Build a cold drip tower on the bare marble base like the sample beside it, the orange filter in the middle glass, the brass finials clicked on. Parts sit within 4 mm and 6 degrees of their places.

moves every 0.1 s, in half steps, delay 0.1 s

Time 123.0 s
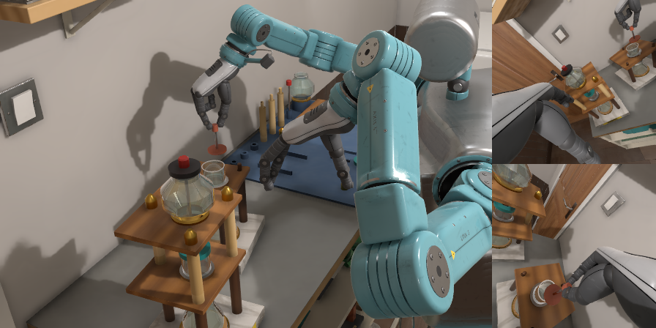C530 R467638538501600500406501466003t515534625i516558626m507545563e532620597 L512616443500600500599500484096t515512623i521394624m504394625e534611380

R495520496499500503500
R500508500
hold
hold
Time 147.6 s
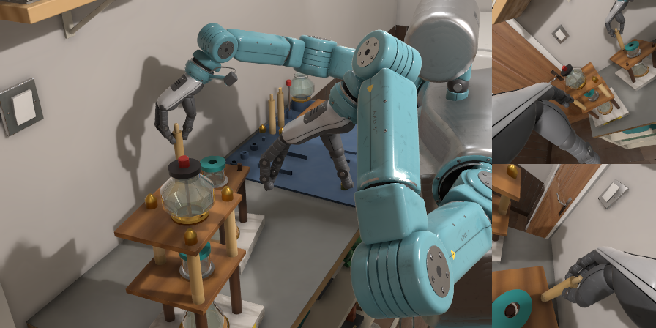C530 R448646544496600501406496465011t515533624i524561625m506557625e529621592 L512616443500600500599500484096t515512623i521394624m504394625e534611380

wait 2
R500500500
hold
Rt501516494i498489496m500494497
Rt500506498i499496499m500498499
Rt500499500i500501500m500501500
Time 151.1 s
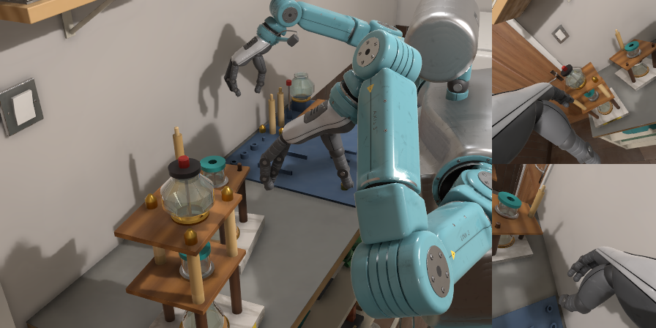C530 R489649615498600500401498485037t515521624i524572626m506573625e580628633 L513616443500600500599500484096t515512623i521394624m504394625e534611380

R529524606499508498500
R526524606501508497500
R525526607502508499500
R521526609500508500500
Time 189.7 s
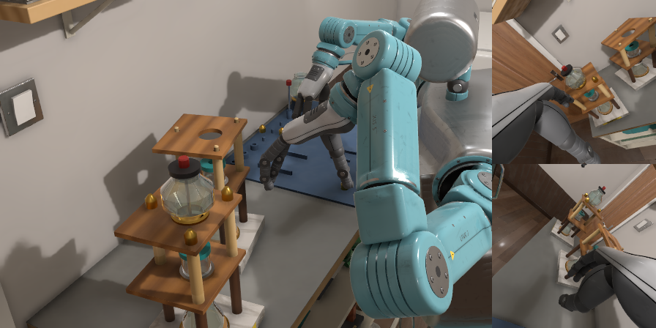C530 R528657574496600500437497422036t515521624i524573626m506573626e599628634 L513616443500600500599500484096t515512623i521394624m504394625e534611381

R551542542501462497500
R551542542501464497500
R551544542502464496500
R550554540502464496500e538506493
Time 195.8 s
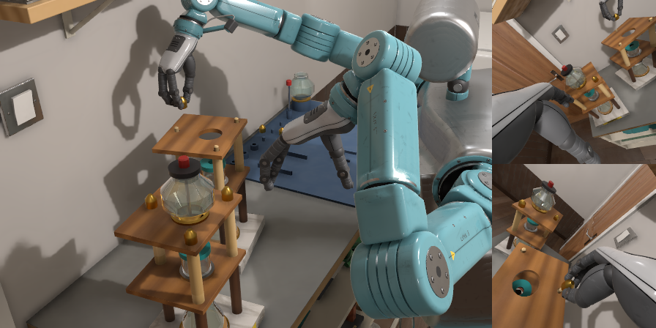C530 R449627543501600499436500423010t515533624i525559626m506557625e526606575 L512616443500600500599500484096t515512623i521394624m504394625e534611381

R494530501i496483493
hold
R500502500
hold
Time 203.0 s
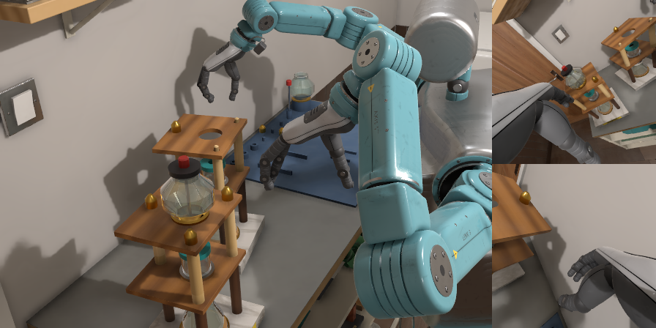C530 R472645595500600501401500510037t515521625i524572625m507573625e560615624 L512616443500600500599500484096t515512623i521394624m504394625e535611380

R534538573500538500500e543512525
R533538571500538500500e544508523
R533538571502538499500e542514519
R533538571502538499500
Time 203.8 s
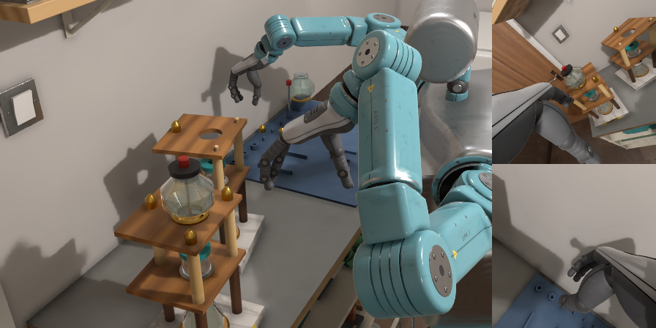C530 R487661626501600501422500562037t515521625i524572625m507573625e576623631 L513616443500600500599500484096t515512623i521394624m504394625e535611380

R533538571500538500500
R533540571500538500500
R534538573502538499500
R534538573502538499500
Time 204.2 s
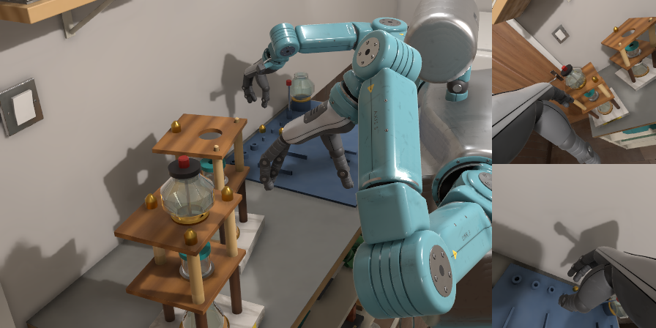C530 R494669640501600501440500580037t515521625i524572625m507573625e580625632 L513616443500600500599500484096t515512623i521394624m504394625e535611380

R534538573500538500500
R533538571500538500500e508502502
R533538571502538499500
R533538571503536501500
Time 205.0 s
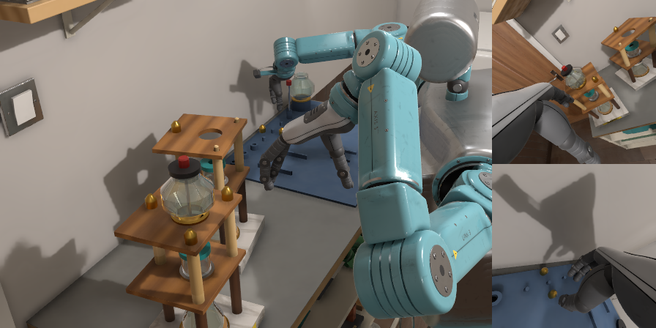C530 R509688672502600500494500600037t515521625i524572625m507573625e581630633 L513616443500600500599500484096t515512623i521394624m504394625e535611380

R513572525503512501500
R506554510500506500500
R501528502
hold
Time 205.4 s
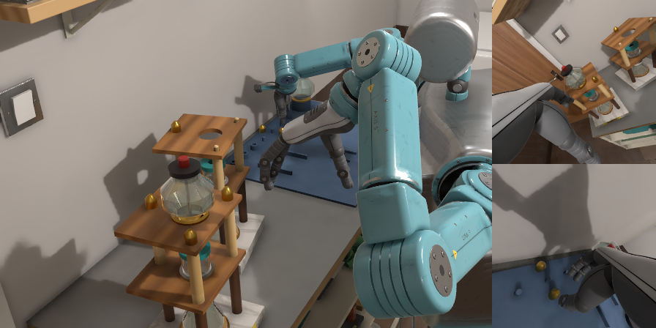C530 R511700675502600501500499600037t515521625i524572625m507573625e579633632 L512616443500600500599500484096t515512623i521394624m504394625e535611380

hold
R500512496501500502500
R499526494499500503500t500504500i500497500m500497500
R499538494499500503500t500506500i500495500m500495500
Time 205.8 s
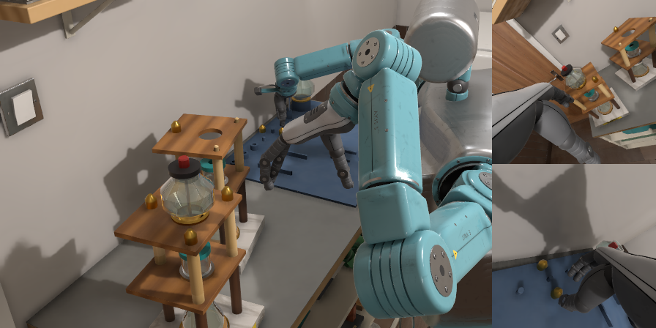C530 R511703675501600501500499600036t515521625i524572625m507572625e579634632 L513616443500600500599500484096t515512623i521394624m504394625e535611380

R498540497499500503500t500506500i500495500m500495500
R499534498499500503500t500506500i500495500m500495500e492504498
R499524498t500505500i500495500m500495500
Rt500505500i500495500m500495500
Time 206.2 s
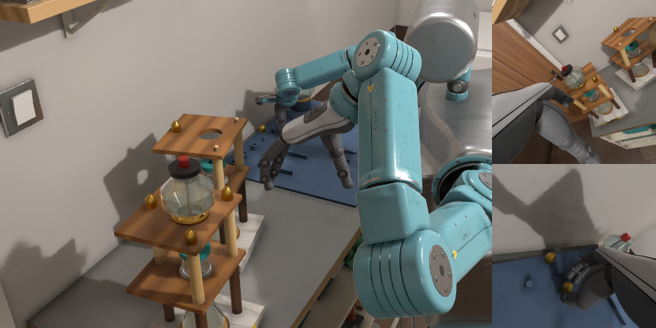C530 R510710674499600500500500600022t515529625i524566625m507566625e577635632 L512616443500600500599500484096t515512623i521394624m504394625e535611380

Rt500505500i500495500m500495500
Rt500505500i500495500m500495500
R500500500t500500499i500494500m500498500
Rt500506498i499497499m500498499
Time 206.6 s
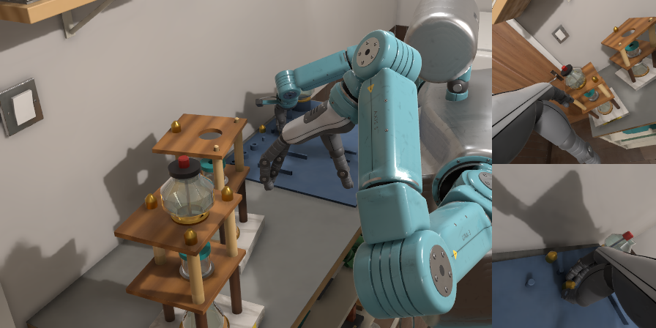C530 R510710674499600500500500600015t515531625i524561626m507562626e577635632 L512616443500600500599500484096t515512623i521394624m504394625e535611380

Rt501516495i499494498m499494497
Rt502526491i498491496m499490495
Rt503526490i498489496m499488495
R500496500t503525490i498488495m500487494
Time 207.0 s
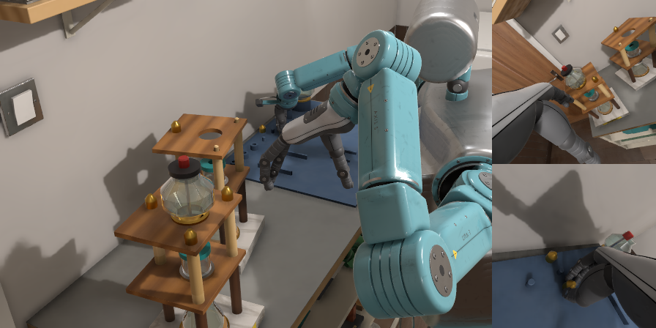C530 R510710674499600500500500600011t515534624i524560625m506561625e577635632 L512616443500600500599500484096t515512623i521394624m504394625e535611380

R500482500
R499462498
R498436492
R496418481500498500500
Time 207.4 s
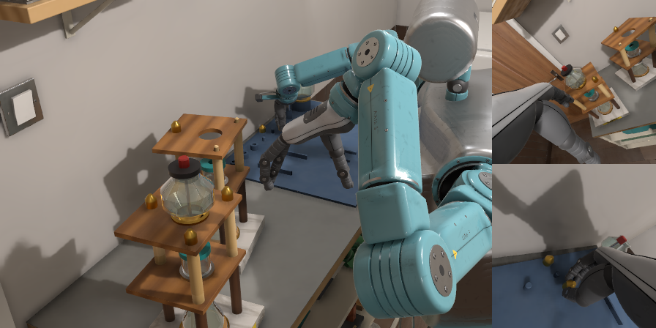C530 R510705674499600500500500600011t516534624i525559625m507561625e578634632 L512616443500600500599500484096t515512623i521394624m504394625e535611380

R492410463500494500500
R486412445499492498500
R482420431499492498500
R480430421500490500500
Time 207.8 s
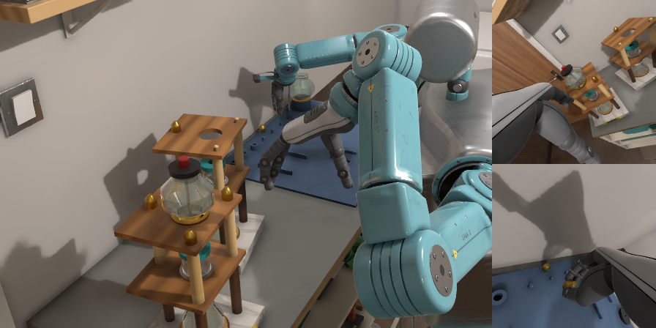C530 R507684663499600500495500600011t516534624i525559625m507561625e582629633 L512616443500600500599500484096t515512623i521394624m504394625e535611380

R478440413500488500500e485478498
R476446407499488498500
R474450403499488498500
R474454403499488498500
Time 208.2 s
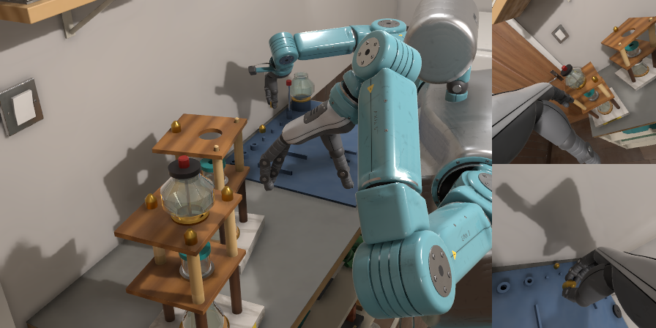C530 R503673646500600501487499599011t516534624i525559625m507561625e580626633 L512616443500600500599500484096t515512623i521394624m504394625e534611380

R474454403500488500500
R474454403498488501500
R474454403497488499500e454474481
R477454404499488498500e448468475
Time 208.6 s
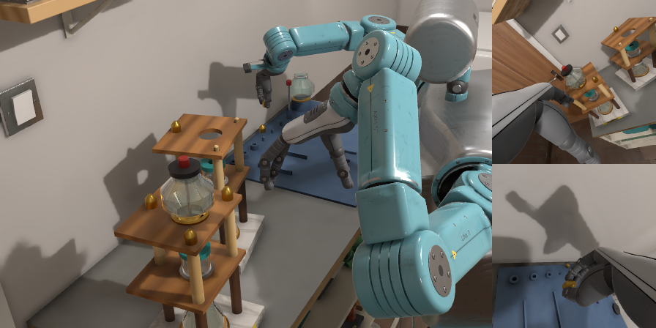C530 R498663625499600500478499598011t516534624i525559625m507561625e572623630 L512616443500600500599500484096t515512623i521394624m504394625e534611380

R477456404500486500500e447464471
R474456403500486500500e449454465 Le500500500
R474454403499488498500e451438457
R476454402499488498500e456428450
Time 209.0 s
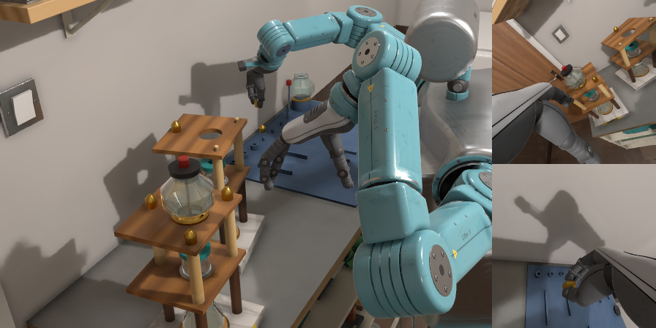C530 R492652602500600501468499595011t516534624i525559625m507561625e558611621 L512616443500600500599500484096t515512623i521394624m504394625e535611380

R476454402500488500500e464422445
R475454405498488501500e468420435
R475452405498488501500e471424429
R477452404500488500500e470440427
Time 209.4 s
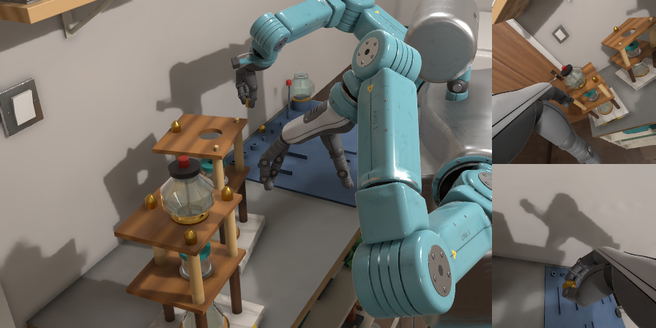C530 R487642581499600500460500591011t516534624i525559625m507561625e551594608 L513616443500600500599500484096t515512623i521394624m504394625e534611380

R474454403500488500500e468456428
R474454403500486500500e474456422
R477454404500486500500e478460420
R477454404498488501500e476472421
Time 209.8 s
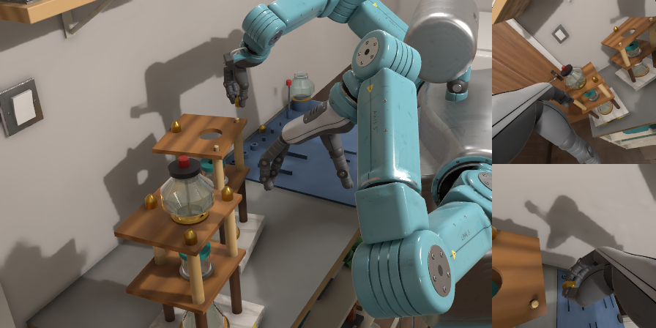C530 R482632560500600501451499587011t516534624i525559625m507561625e545585591 L512616443500600500599500484096t515512623i521394624m504394625e534611380

R474454403498488501500e476482421
R475454405500488500500e477486416
R477454404500486500500e481490414
R476458402498486501500e483494410
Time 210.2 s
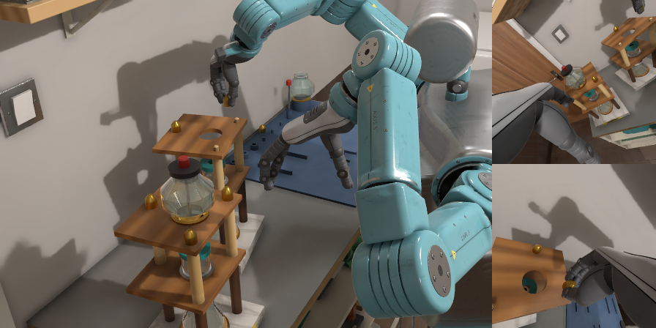C530 R476622539500600500443500582011t516534624i525559625m507561625e540581572 L512616443500600500599500484096t515512623i521394624m504394625e534611380

R474472403500488500500e482506408
R476494407500488500500e474526418
R482536431500490500500e468542454
R488568461
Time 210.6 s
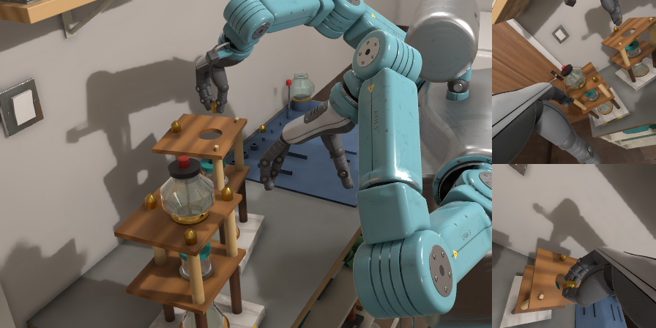C530 R472622520500600500436500577011t516534624i525559625m507561625e534586556 L513616443500600500599500484096t515512623i521394624m504394625e534611380

R494566483499498503500
R499546494e480530514
R502524499
Rt504525490m498486493
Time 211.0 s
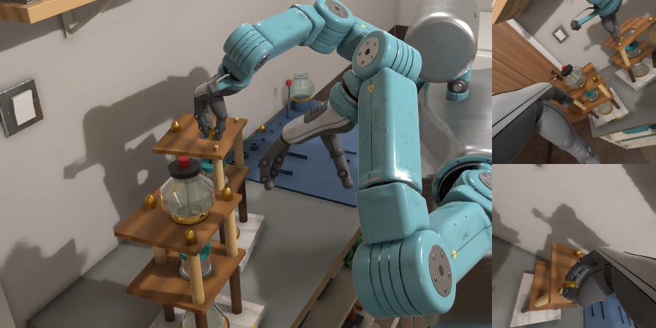C530 R471632518499600500436499577011t516534624i525559625m507561625e531591557 L513616443500600500599500484096t515512623i521394624m504394625e534611380

hold
hold
R501508502
R501516502
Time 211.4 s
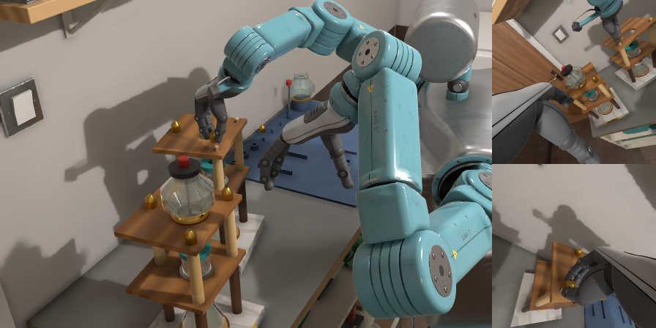C530 R471632518499600500436499577011t517534624i525560625m506561625e530592558 L513616443500600500599500484096t515512623i521394624m504394625e534611380

R500520500
R500516500
R500514500
R500510500
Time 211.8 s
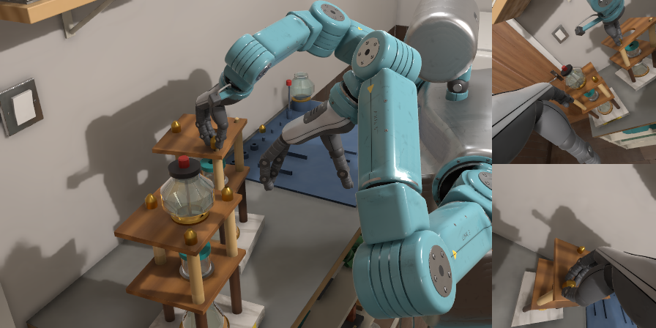C530 R471637518499600500436499577011t517534624i525560625m506561625e529594559 L512616443500600500599500484096t515512623i521394624m504394625e534611380

R500506500
hold
Rt501525490m500488495
hold
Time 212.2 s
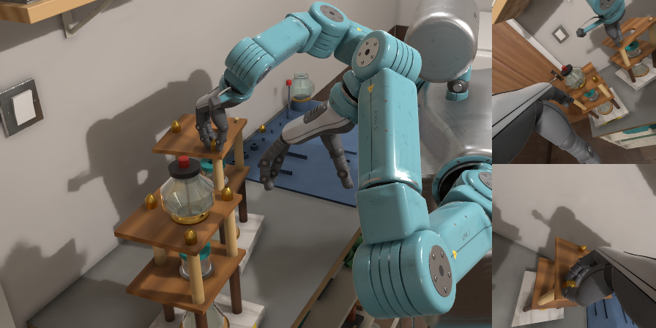C530 R471638518499600500436499577011t517534624i525560625m506561625e529594559 L512616443500600500599500484096t515512623i521394624m504394625e534611380

Rt501519493i498491497m500491496
Rt501507498i499497499m499496498
Rt501500500i500501500m499500500
Rt501499500i500501500m499501500
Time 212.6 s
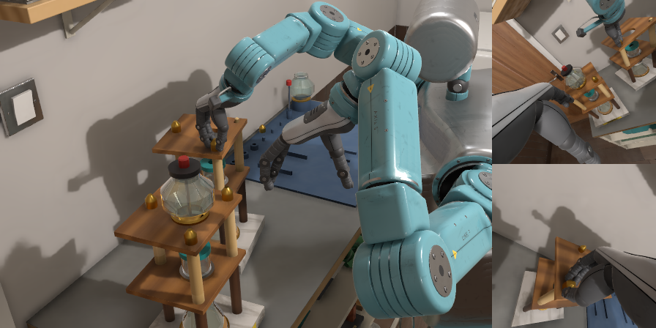C530 R471637518499600500436499577013t516533624i524560625m506561625e529594559 L512616443500600500599500484096t515512623i521394624m504394625e534611380

Rt500499500i500502500m500502500
Rt500498500i500502500m500502500
Rt500494500i500506500m500506500
Rt499493500i500506500m500506500
Ri499505500m500504500
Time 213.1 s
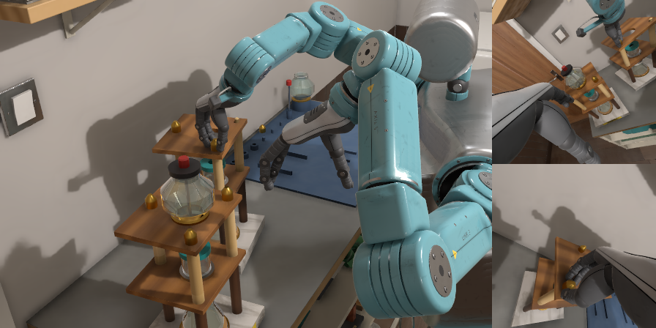C530 R471637518499600500436499577019t517530625i525564625m506565625e529594559 L512616443500600500599500484096t515512623i521394624m504394625e534611380

hold
R500498500
R500488500t499500500
R500476500t499504500i500497500m500498500
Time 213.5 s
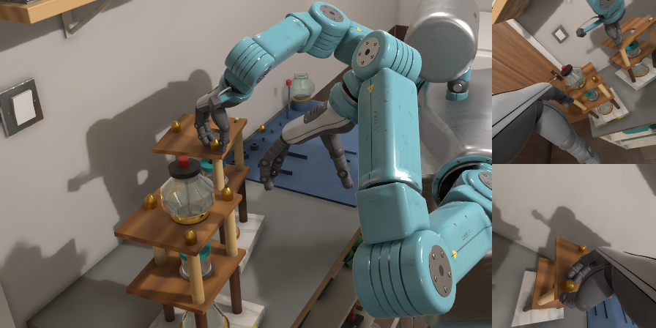C530 R471637518499600500436499577029t516525625i524569625m506569625e529594559 L512616443500600500599500484096t515512623i521394624m504394625e534611380

R499472503499500498500t499506500i500495500m500495500
R498476504i500495500
R498486504t500505500i500495500m500495500
R498494501t500504500i500495500m500495500
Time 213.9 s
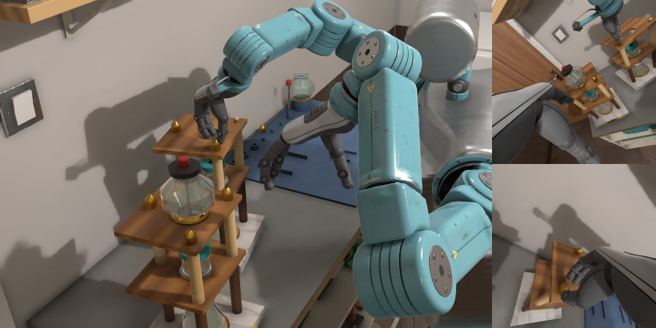C530 R471632519500600500436500577019t515530625i524564625m506564625e530592558 L512616443500600500599500484096t515512623i521394624m504394625e534611380

Rt500505500i500495500m500495500
Rt500505500i500495500m500495500
Rt500505500i500495500m500495500
Rt500505500i500495500m500495500
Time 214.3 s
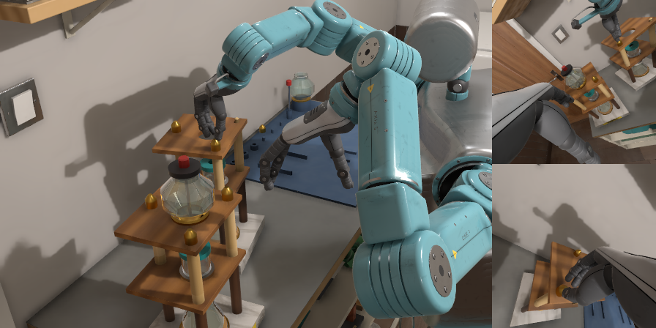C530 R471631519500600500436500577008t515535625i524558626m506558625e530592558 L512616443500600500599500484096t515512623i521394624m504394625e534611380

Rt500505500i500494500m500495500
R500504500t500505500i500494500m500495500
R500512500t500503499i500498499m500499499
R500518500t500508497i499496498m500496498
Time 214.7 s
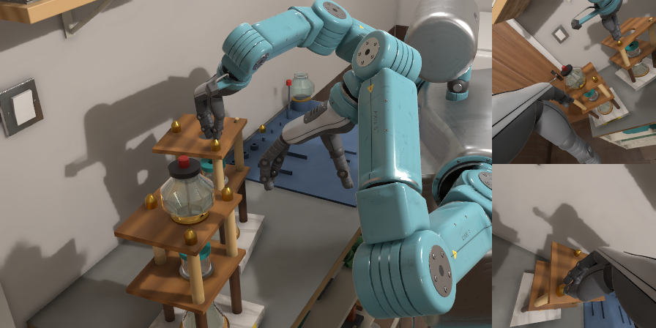C530 R471632519500600500436500577000t515541625i524552626m506552625e530593558 L513616443500600500599500484096t515512623i521394624m504394625e534611380

R500518500t501513495i498493497m500494497
R500520500t502517494i498493497m500492497
R498526501
R497530499t502516494
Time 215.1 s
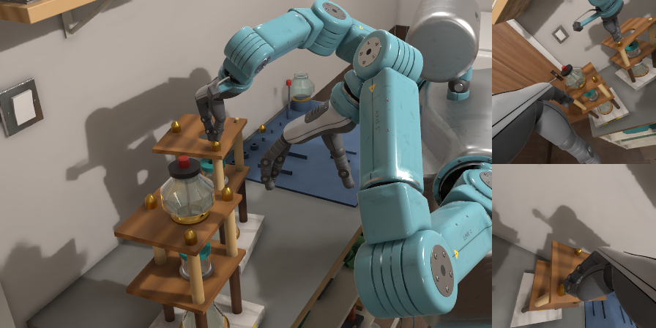C530 R471633519499600500436500577000t515542624i523548625m506552624e530593559 L513616443500600500599500484096t515512623i521394624m504394625e535611380

R497534499t501510497i499498499m499496499
R497534499t501506498i500499499m499498499
R497536499
hold
hold
